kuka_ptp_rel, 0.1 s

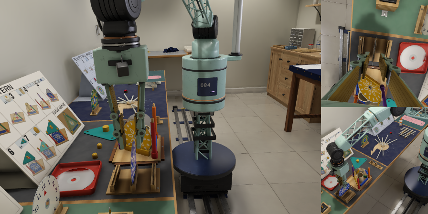R joints 21 61 59 0 61 -21, 980 -372 141, 0 0 -100, 0 -100 0, 30. Torso joints 162. Camera 1536 -278 429, -94 -2 -34, 0 100 -4

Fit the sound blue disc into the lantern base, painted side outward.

PTP_REL {A1 -0.05, A2 0.13, A3 0.40, A4 -0.01, A5 -0.56, A6 0.05}
